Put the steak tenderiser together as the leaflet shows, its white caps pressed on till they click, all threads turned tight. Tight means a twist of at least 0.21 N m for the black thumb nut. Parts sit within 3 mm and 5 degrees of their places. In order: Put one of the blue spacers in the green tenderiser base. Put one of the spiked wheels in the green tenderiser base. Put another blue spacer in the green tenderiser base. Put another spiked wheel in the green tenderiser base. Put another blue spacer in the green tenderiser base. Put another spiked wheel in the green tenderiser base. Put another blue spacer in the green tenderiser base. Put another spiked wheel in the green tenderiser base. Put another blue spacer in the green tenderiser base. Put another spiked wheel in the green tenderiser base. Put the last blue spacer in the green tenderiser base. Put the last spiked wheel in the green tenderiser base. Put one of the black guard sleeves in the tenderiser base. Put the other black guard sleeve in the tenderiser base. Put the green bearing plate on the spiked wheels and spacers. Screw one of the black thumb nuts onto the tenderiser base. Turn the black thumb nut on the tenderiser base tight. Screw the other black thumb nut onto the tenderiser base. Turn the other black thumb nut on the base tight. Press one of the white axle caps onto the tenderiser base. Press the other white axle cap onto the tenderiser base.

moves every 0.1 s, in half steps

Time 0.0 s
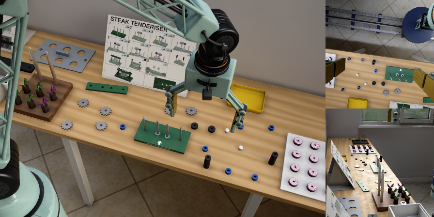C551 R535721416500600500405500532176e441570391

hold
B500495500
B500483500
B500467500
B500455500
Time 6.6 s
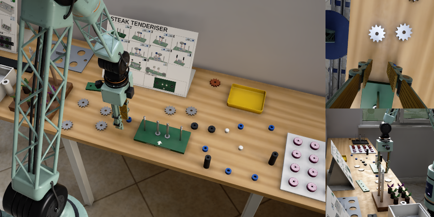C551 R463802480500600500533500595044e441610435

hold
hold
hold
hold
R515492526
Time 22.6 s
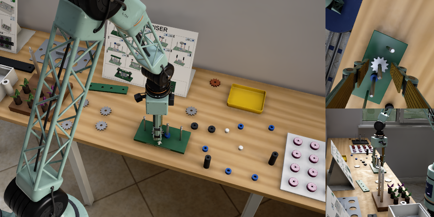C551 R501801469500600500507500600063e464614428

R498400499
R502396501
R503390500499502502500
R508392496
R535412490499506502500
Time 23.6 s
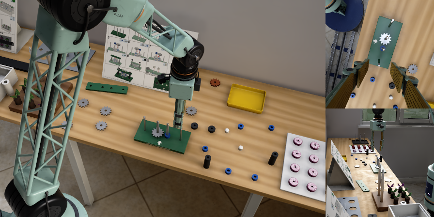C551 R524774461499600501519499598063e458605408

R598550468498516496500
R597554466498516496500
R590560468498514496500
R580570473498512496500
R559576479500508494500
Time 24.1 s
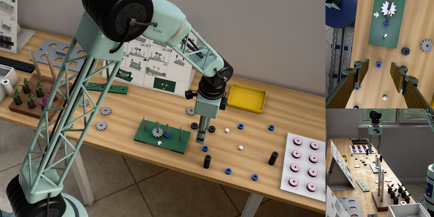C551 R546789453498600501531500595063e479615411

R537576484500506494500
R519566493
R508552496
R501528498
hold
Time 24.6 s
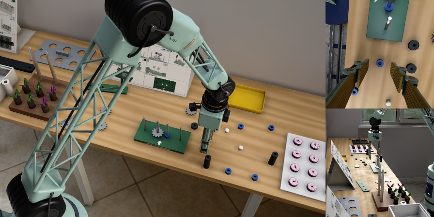C551 R550802452499600500532500595063e490622416

hold
R500500500
R500504500500500500481
R500520500
R500538500
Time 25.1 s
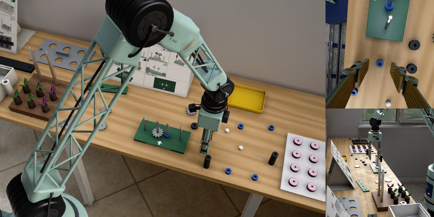C551 R550804452500600500532500595059e491623416

R500544500
R500534500
R500518500
hold
hold
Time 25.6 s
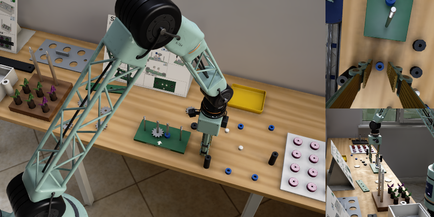C551 R550810452500600500532500595044e495627419

hold
R500500500500500500467
hold
hold
hold
hold
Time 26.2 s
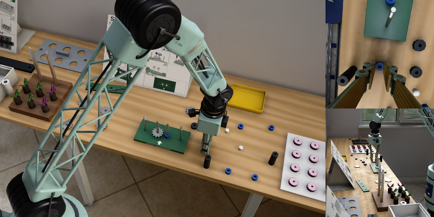C551 R550810452500600500532500595022e495627419

hold
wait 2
R500474500
R500444500
R497414500
R493402502
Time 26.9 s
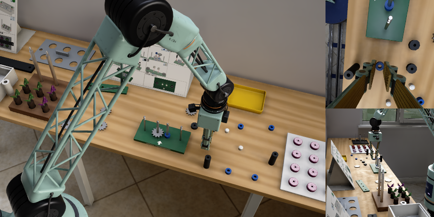C551 R550801452501600501532499595022e489621415

R475400508
R453408515
R428436526
R408458532
R398478537
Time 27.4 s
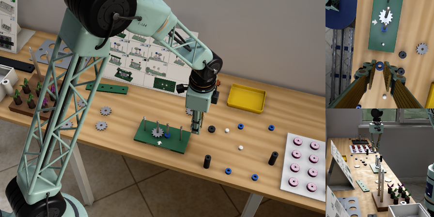C551 R539781456501600501532499595022e469610410

R394484536
R397490536
R398492534
R406494531
R417500527
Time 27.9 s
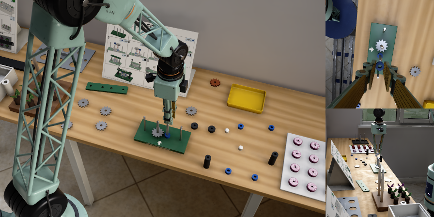C551 R511778465502600500532500595022e453604411

R439510522
R459518515
R481514507
R493506502
hold
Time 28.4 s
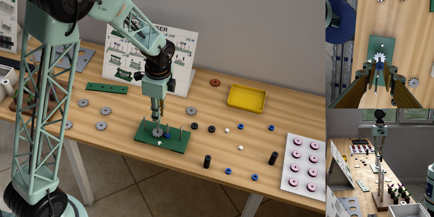C551 R501780469500600500532500595022e450604413

R500500500500500500500
hold
hold
hold
hold
R499512502
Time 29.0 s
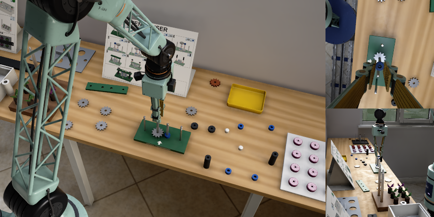C551 R501780469500600500532500595022e450604413

R499524502
R500532500
R500532500
R500544500
R500556500
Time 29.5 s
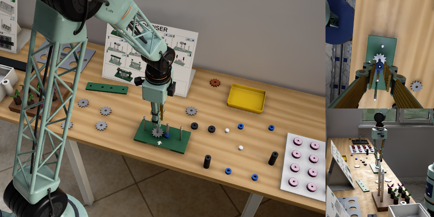C551 R501788469500600500532500595022e455607418

R500564500
R500564500
R500552500
R500536500
R500516500
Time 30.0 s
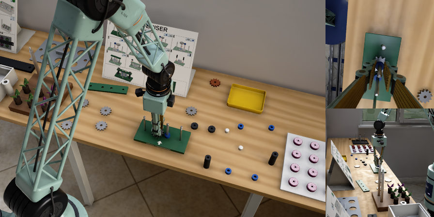C551 R501802469500600500532500595022e464614428

hold
hold
R498502499500500500514
hold
R500500500
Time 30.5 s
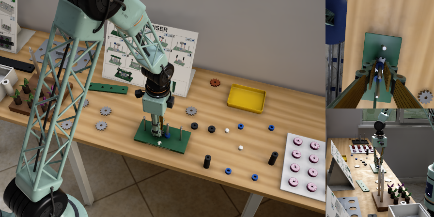C551 R501803469500600500532500595025e464614428

hold
hold
hold
R500464500500500500535
R500426500
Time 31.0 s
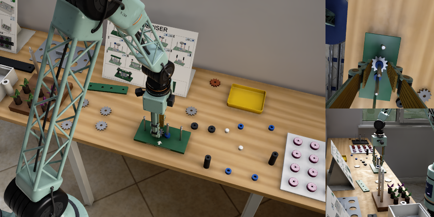C551 R501799469500600500532500595052e463613427

R498394499
R502390501
R506386505
R515392513
R540436536
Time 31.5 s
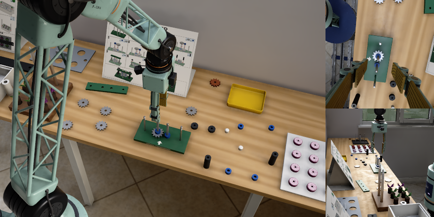C551 R503771471501600501532499595071e447602409

R563484559
R578532571
R577552570
R575562569
R575564569
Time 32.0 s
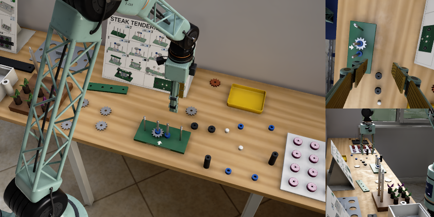C551 R522780488498600499532502595071e463612425

R575564566
R574568565
R561570554
R548568543
R528562526
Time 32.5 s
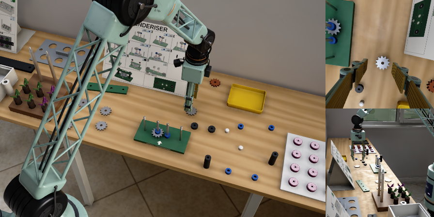C551 R537795500498600498532502595071e480628441

R515552513
R505530504
hold
R500500500
hold
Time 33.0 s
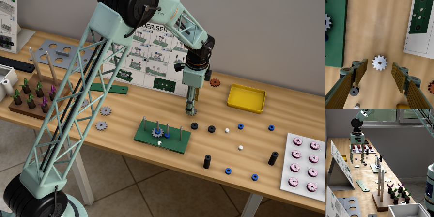C551 R539802502500600500532500595071e483631444

hold
hold
R500520500
R500540500
R500546500
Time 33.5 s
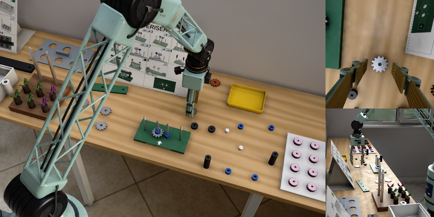C551 R539807502500600500532500595071e484633446

R500534500
R500516500
hold
R500500500
hold
hold
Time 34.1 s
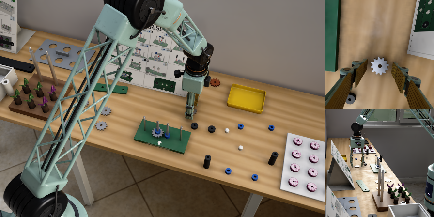C551 R539810502500600500532500595071e486636447

hold
R500500500500500500467
hold
hold
hold
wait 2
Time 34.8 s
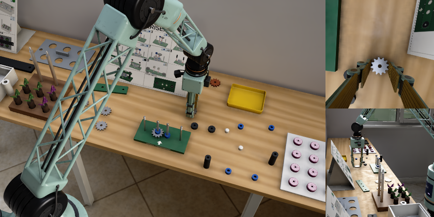C551 R539810502500600500532500595050e486636447

hold
hold
R500474500
R498444499
R491414489500502500500
R482406477500506500500
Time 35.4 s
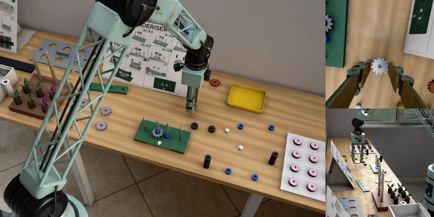C551 R538798501501600501533499594050e481630443

R468412457499510502500
R457426440499512502500
R445448425497514503500
R439462417497516503500
R437470413497516503500
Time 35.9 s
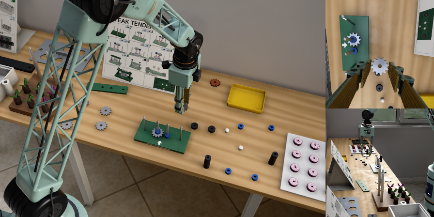C551 R525783484502600502544498590050e467614426

R439472414496516505500
R445476422495516503500
R452484433495514503500
R462498449495510503500
R474510465497506503500
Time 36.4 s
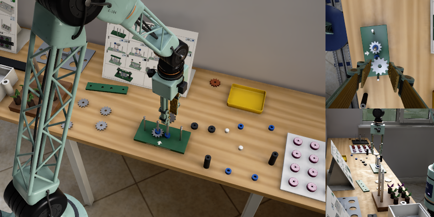C551 R512779467501600501555498584050e455606412

R489512483497504503500
hold
hold
hold
R499512502
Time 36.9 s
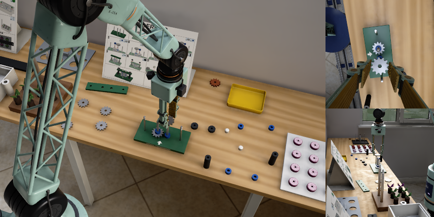C551 R511780465500600500556500583050e456606412

R499524502
R500530500
R498530499
R500542500
R500556500
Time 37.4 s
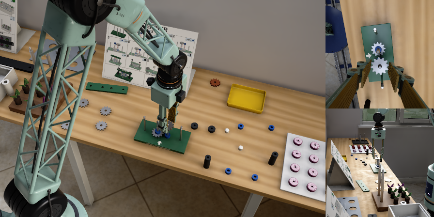C551 R511790466500600500556500583050e460609417

R500562500
R500562500
R500550500
R500534500
R498514499
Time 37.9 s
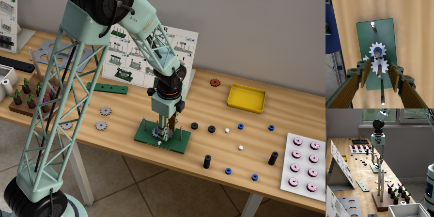C551 R511802466500600500556500583050e469615425

R500506500
hold
hold
R500500500500500500513
hold
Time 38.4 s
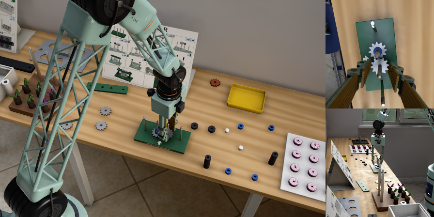C551 R511803466500600500556500583050e469615425

hold
hold
hold
hold
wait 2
R500466500
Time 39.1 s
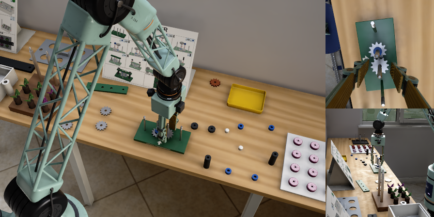C551 R511803466500600500556500583063e469615425

R500430500
R498398499
R500394500
R503390497
R515394492499498502500
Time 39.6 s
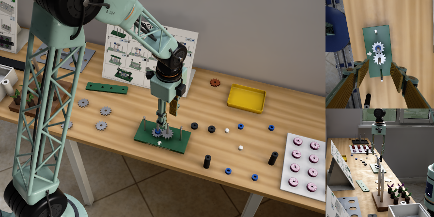C551 R511776465501600501555499583063e455605411

R540424474497494503500
R567460457499492502500
R585502446499490502500
R587528443497490500500
R590544443497490500500
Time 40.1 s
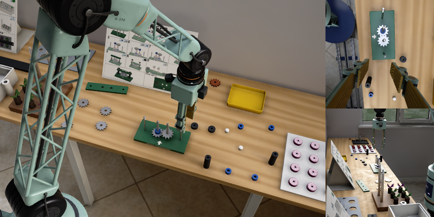C551 R529772453499600501548500588063e459604404

R589546441497490497500
R587546440498490496500
R589546441498490496500
R590546440498490496500
R587546440498490496500
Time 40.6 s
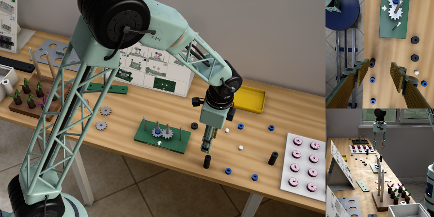C551 R552783438498600501540499592063e478612402

R587548443497490495500
R583552445497490495500
R571556453497492495500
R554558461498494496500
R535556477498496496500
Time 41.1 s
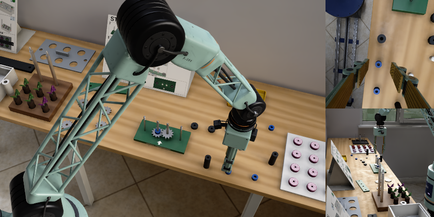C551 R569797426498600501533500594063e497622400

R517548489
R504528495
hold
hold
hold
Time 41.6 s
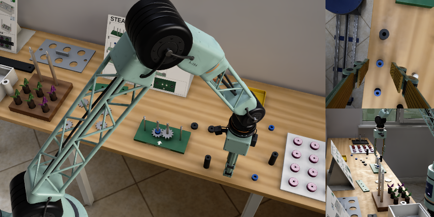C551 R570802425500600500533500595063e501625401

R503522500498500499481
R503540500
R502546501500500500500
R498534499
R500518500
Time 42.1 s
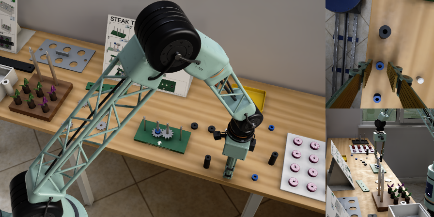C551 R570810425500600500533500595044e506629403

hold
hold
hold
R500500500500500500467
hold
hold
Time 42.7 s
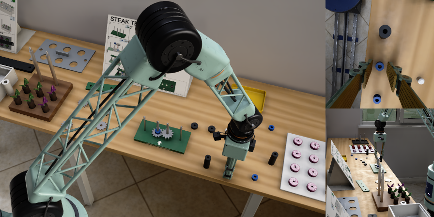C551 R570810425500600500533500595037e506629403

hold
hold
hold
hold
hold
R500472500
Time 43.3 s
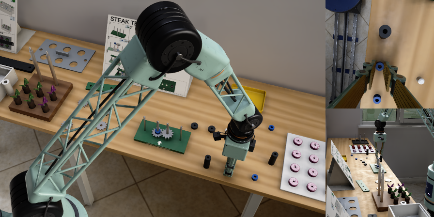C551 R570810425500600500533500595022e506629403

R497442500
R485412503
R470406511
R439416519
R417438527
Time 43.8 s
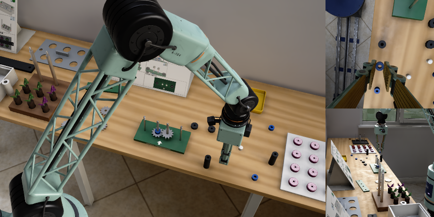C551 R562789428501600500533499595022e490618399

R402462532
R394474536
R393480543
R396480551
R403480562
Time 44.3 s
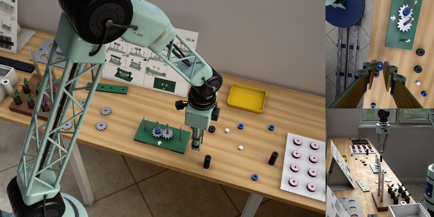C551 R536782440503600499533500594022e470608402

R411482571
R419482578
R423482582
R430486577
R440494567
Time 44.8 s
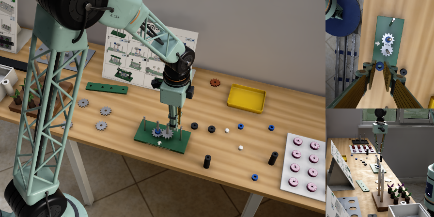C551 R516778459502600498533501594022e457605408

R457506550
R470516535
R485514518
hold
hold
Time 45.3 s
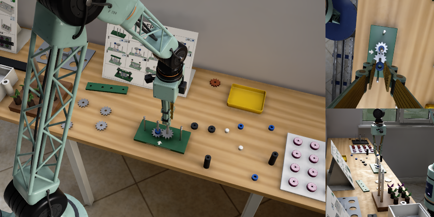C551 R511780465500600500533500595022e455606413

hold
R499512502
R499522502
R500530503
R500528500
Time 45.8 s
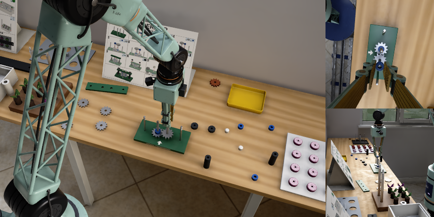C551 R511784466500600500533500595022e458607415

R500538500
R500548500
R500558500
R500556500
R500548500
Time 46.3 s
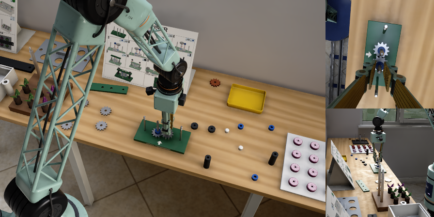C551 R511798466500600500533501595022e465612422

R498532499
R500516500
hold
hold
R500500500500500500514
hold
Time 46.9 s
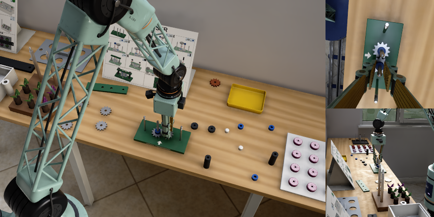C551 R511801466500600500533500595022e468614424

hold
hold
hold
hold
R500468500500500500529
R500434500
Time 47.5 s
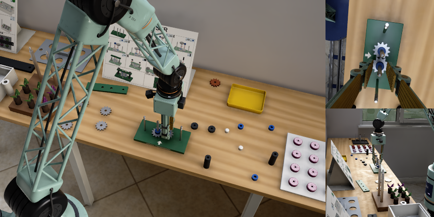C551 R511799466500600500533500595045e467613423

R498404499
R496400502
R476406506
R453422510
R423460516
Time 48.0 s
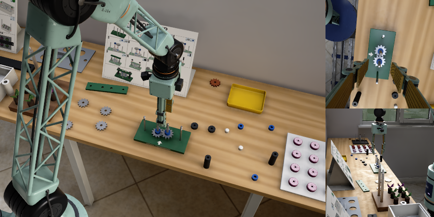C551 R506775467501600500533499595065e450603410

R405492519499502502500
R398516524
R395522522
R395524522
R395526522502502504500
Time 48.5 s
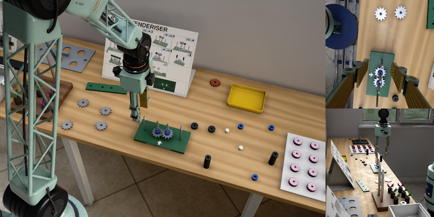C551 R481777473502600499534500594065e438601411

R395526522
R395526522
R395526522
R395528522502502507500
R404538521
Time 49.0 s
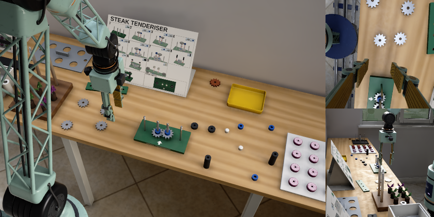C551 R457783478503600499535500594065e429601418

R414550519
R437564512
R458568506
R480560502
R492546501
